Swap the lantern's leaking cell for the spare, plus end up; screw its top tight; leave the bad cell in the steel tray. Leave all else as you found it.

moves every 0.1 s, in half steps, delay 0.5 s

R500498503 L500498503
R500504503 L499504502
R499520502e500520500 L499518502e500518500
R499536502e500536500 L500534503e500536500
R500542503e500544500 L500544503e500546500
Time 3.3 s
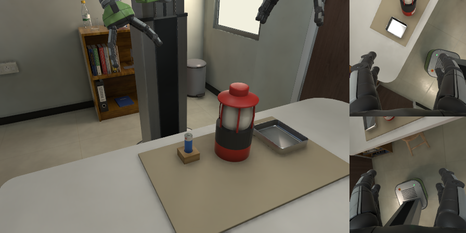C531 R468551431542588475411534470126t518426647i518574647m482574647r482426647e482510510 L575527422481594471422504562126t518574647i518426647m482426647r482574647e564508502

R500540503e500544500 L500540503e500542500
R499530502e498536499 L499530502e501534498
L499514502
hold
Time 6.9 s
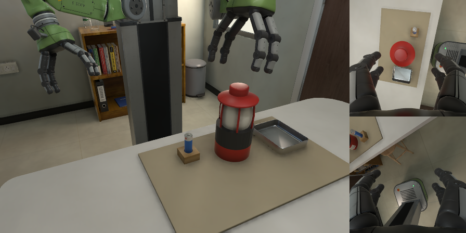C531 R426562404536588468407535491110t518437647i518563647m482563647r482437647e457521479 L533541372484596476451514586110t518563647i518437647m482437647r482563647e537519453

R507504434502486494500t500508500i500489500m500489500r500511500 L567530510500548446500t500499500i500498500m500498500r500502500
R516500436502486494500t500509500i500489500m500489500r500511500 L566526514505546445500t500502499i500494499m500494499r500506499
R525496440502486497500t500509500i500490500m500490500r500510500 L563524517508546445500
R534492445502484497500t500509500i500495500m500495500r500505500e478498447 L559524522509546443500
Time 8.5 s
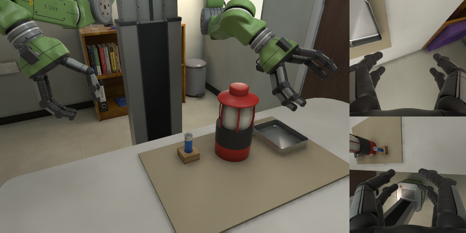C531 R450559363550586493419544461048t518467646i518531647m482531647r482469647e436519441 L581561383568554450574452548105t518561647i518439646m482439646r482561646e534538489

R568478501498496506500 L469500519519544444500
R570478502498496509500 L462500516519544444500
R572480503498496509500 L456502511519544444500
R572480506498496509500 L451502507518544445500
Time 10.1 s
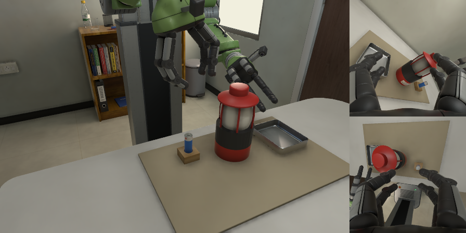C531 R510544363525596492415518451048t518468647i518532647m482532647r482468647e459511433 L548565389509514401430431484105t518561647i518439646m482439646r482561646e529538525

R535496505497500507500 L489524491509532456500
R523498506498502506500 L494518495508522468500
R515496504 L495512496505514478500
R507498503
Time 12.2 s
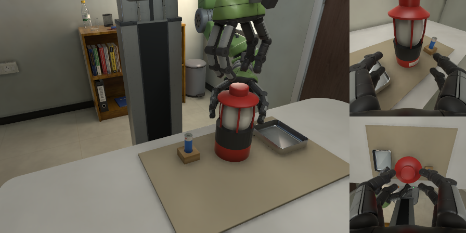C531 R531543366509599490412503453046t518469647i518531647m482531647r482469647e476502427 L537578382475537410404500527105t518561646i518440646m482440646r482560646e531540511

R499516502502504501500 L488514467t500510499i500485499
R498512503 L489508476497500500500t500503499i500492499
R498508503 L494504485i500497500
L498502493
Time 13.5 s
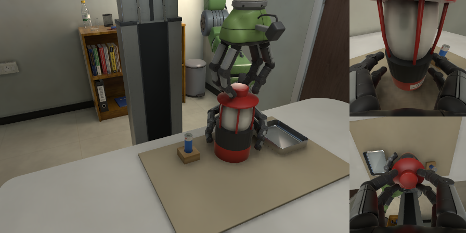C531 R532552364500600500406500465037t518473647i518527647m482527647r482473647e481499422 L532583364474526407404500527097t518556646i518443647m482444647r482556647e535540494

Rt500519491i500473487m500476488r500524488 L499498502500502500500t500486499i500525497m500526497r500474497
Rt500517493 Lt500471496i500542490m500542490r500457490
Ri500475488 Lt500471495i500545488m500546488r500452488
Rm500479490 Lt500473496
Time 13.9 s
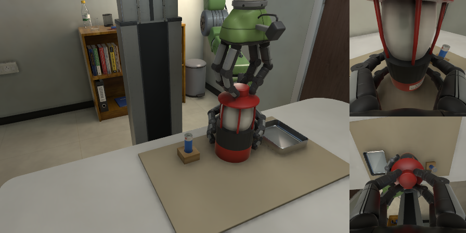C531 R532551364500600500406500465022t518481647i518519647m482517647r482483647e481498422 L532583364475526407403501526079t518547646i518452647m482452647r482548647e535540494

Rt499516493 Lm500545488
hold
hold
hold
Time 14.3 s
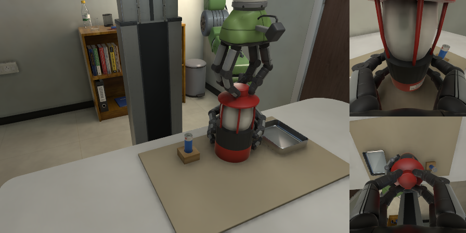C531 R532552364500600500406500465018t519483645i518517645m482515645r482485645e481499422 L532583364474526407404500527075t518546647i518455647m482455646r482547646e535540494

hold
R499494502 L499498504
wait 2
Rt499519491i500471485m500475487r500525487
Rt499521489i500468482m500471484r500529484
Rt499524487i500464479m500468481r500532481 Lt500499501i500518499
Lt500516499i500485499
Lt500521497i500483498
R500494503r500532482 Lt500523495i500483498
L498498503t500508499i500489499
Lt500496502i500498501
Lt500491503i500503501r500454488
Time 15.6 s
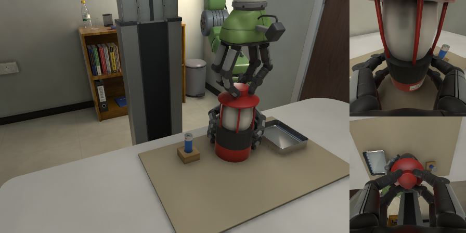C531 R532552364500600500406500465017t519484645i518517645m482515645r482486645e481499422 L532583364474526407404500527077t518548647i518454647m482455646r482547646e535540494

hold
hold
hold
R499494502498490499500
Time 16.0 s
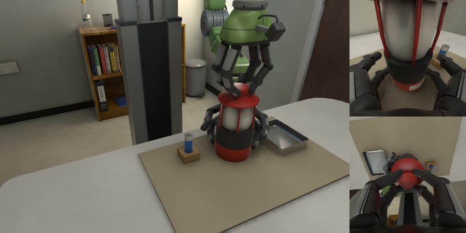C531 R532552364500600500406500465017t519484645i518517645m482515645r482486645e481498422 L532583365474526407404500527115t518569643i518438645m482455646r482547646e535540494

R499494502498480499500
R499494502500468500500
R499494502500454500500m500470482
R499494502498436499500
R500494503500418497500i501463478m501472483r501530482
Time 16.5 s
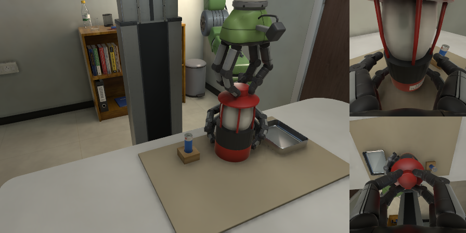C531 R532552364500600500406500465017t519484645i518517645m482515645r482486645e481498422 L532583365474526407404500527104t518561646i518440646m482455646r482547646e535540494

R500494503500400497500e504516495
R500494503498386499500
R500494503498378499500
R502494501501378498500
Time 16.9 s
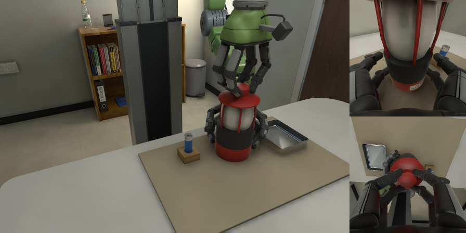C531 R532552364499600500416500446017t521484644i518517645m482512644r482487645e481499421 L532583364475526407403500526104t518561646i518440646m482455646r482547646e535540494

R502494501501380498500i501463478m501472484r501530483e505516491 Le501498496
R500494503501380498500i501463478m501472484r501530483
R500494503501378498500i501463478m501472484r501530483
R500494503501378498500i501463478m501472484r501530483
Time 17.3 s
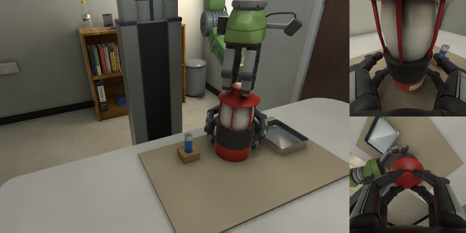C531 R532552364500600500471500404017t521484644i518517645m482512644r482487645e481502421 L532583365475526407403500526104t518561646i518440646m482455646r482547646e535541495

R500494503501380498500i502463478m502472484r502530483
R498494503501380498500i502463478m502473484r502530483
R498494503501380498500i502463478m502473484r502530483
R499494502502380501500i502463478m502472484r502530483
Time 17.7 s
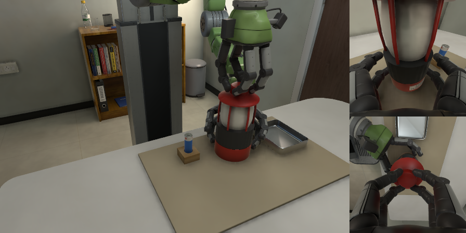C531 R532552364499600500556500417017t521484644i518517645m482512644r482487645e482506421 L532583365474526407404500527104t518561646i518440646m482455646r482547646e535541495

R499494502502380501500i502463478m502472484r502530483
R498494503502380501500i502463478m502473484r502530483
R498494503500380500500i502463478m502473484r502530483
R498494503500378500500i502463478m502473484r502530483
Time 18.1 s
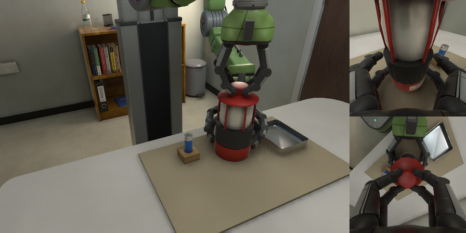C531 R532551364500600500600500492017t521484644i518517645m482512644r482487645e482508420 L532583365474526407404500527104t518561646i518440646m482455646r482547646e535541495

R497494500500380500500i502463478m502473484r502530483
R497494500499380502500i502463478m503473484r503530483
R499494502499380502500t496523488i502463478m503473484r503530483
R498494503499380502500i503463478m503473484r503530483
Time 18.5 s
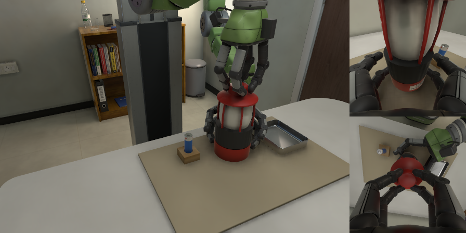C531 R532551364500600500570500572017t521484644i518517645m482512644r482487645e483510420 L532583365474526407404500527104t518561646i518440646m482455646r482547646e535541495

R498494503499380502500i503463478m503473484r503530483
R498494503499386502500i503463478m503473484r503530483
R499494502497410500500i503463478m503473484r503530483
R499494502497440500500i503463478m503473484r503530483
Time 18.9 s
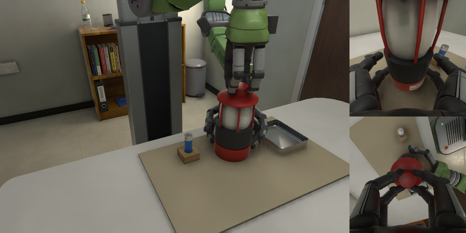C531 R532551364501600500488500599017t521484644i518517645m482512644r482487645e483511419 L532583365474526407404500527104t518561646i518440646m482455646r482547646e535541495

R499494502497470500500i503463478m503473484r503530483
Ri503463477m503473484r503530482
Ri503463477m503473484r503530482
Ri503463477m503473484r503530482
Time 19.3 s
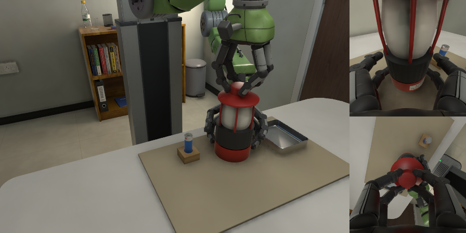C531 R532551364500600501416499554017t520484645i518517645m482512644r482487645e483512419 L532583365474526407404500527104t518561646i518440646m482455646r482547646e535541495

Rt497518491i503471484m503479489r503523488
R499494502498502499500t499506498i501489496m501492497r501508497
R499492502498508499500t500499500i500501500m500501500r500499500
R498492503497516500500t500499500i500501500
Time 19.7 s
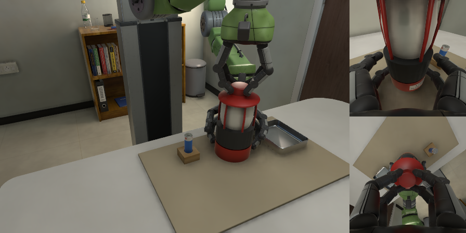C531 R532551364500600500404500529017t520484645i518517645m482512644r482487645e484513419 L532583364474526407404500527104t518561646i518440646m482455646r482547646e535541494

R498494503499526502500t500498500i500502500m500502500r500498500
R499494502500548500500i500502500m500502500r500497500
R499496502500568500500t499495500i500505500m500507500r500491500
R498500503500590500500t498493501i500507501m500511501r500488501
R498500503500606500500i500505500m500512500r500488501
R498500503500612500500i500503500m500508501r500494501
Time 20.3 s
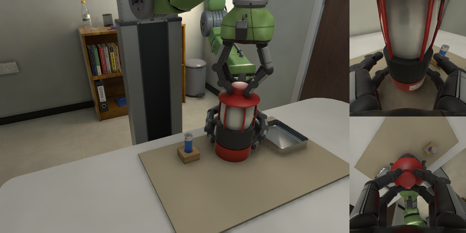C531 R532551364500600500406500534021t521482645i518519646m482514645r482486645e483513419 L532583365474526407404500527104t518561646i518440646m482455646r482547646e535541495

R499498502500614500500i500501500m500503501
R498498503500614500500t500499501m500499501r500501501
R498498503500612500500
R499500502500614500500m500499500e500492500
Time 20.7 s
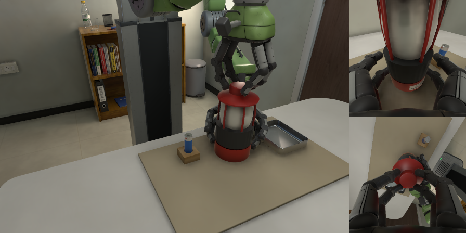C531 R532550364500600500432500574031t520477645i518524646m482521646r482478645e483511419 L532583365474526407404500527104t518561646i518440646m482455646r482547646e535541494

R499500502500614500500
R499498502500614500500
R498498503500614500500
R498498503500614500500e500490500
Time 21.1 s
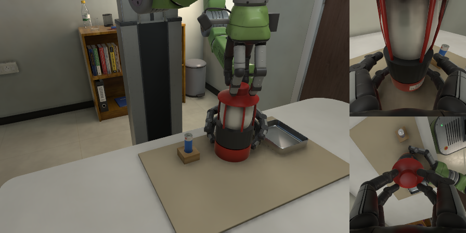C531 R532550364500600500509500600037t519474646i518527646m482528647r482472646e483509420 L532583365474526407404500527104t518561646i518440646m482455646r482547646e535541495

R499498502500612500500
R499498502500612500500
R499498502500614500500
R498498503500614500500
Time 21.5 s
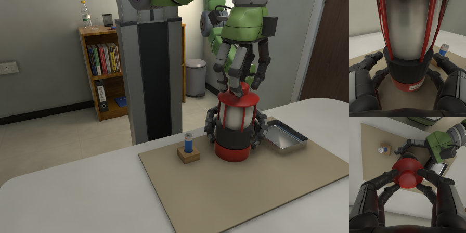C531 R532550364500600500581500559037t519473647i518527646m482527647r482473647e482507420 L532583365474526407404500527104t518561646i518440646m482455646r482547646e535541495

R498496503498614499500e497488500
R498498503498612499500
R499498502500612500500
R499498502500614500500
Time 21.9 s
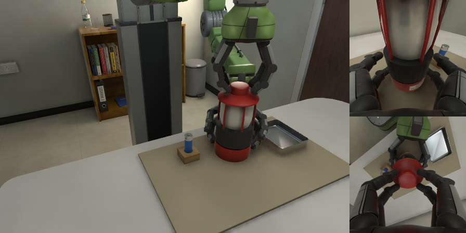C531 R532550364500600500598500480037t519473647i518527646m482527647r482473647e482504421 L532583365474526407404500527104t518561646i518440646m482455646r482547646e535541495

R499498502500614500500e500488500
R498500503500614500500
R498498503498614499500
R499498502498614499500
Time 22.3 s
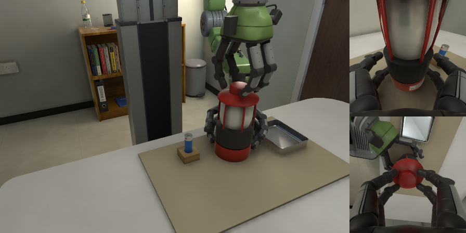C531 R532550364500600500550500413037t519473647i518527646m482527647r482473647e481501421 L532583365474526407404500527104t518561646i518440646m482455646r482547646e535541495

R499498502500608500500
R499498502500586500500
R500498503500558500500
R499498504500530500500
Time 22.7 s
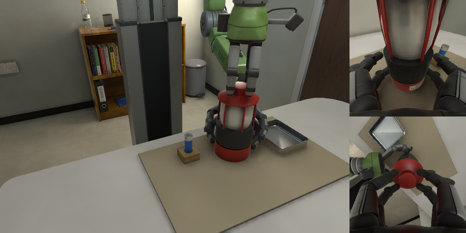C531 R532550364500600500479500402037t519473647i518527646m482527647r482473647e481497421 L532583365474526407404500527104t518561646i518440646m482455646r482547646e535541495

R499496502
hold
hold
hold
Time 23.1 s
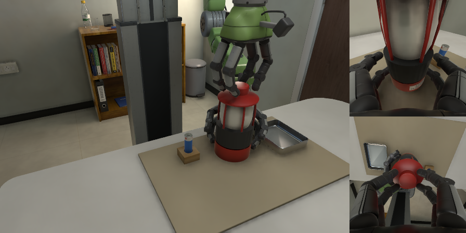C531 R532550364500600500412500453037t519473647i518527646m482527647r482473647e481493422 L532583365474526407404500527104t518561646i518440646m482455646r482547646e535541495

hold
R498500503
hold
hold
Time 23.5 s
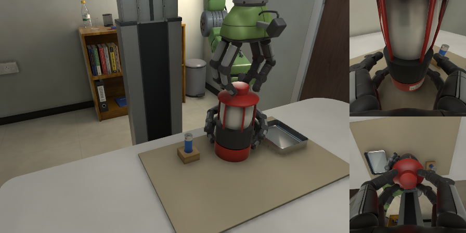C531 R532550364500600500406500465037t519473647i518527646m482527647r482473647e481492422 L532583365474526407404500527104t518561646i518440646m482455646r482547646e535541495

hold
R497500500500498500500t500507500i500495501m500494500r500506500
R497502500500494500500t500512500i500489501m500488500r500512500
R497502500498484499500t500512500i500488500m500488500r500512500e501510498
R499500502498472499500t500506500i500494500m500494500r500506500
R498498503500454500500t499502499i500497499m500497499r500503499
R499498502500432500500t499511495i500485493m500484493r500518492
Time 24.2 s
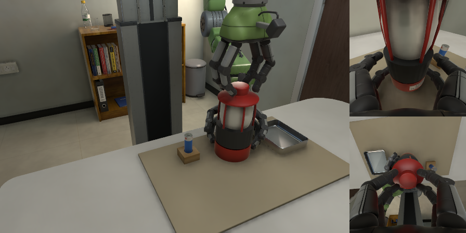C531 R532550364500600500406500465037t519473647i518527646m482527647r482473647e481492422 L532583365474526407404500527104t518561646i518440646m482455646r482547646e535541495

R499498502500410500500t499516492i500477489m500477489r500525488e504520495 Le500498497
R499498502500396500500t499514494i500480492m500479491r500523490
R499498502498388499500t499515493i500479491m500477489r500524489
R498498503498386499500t499518491i500474488m500472486r500529486
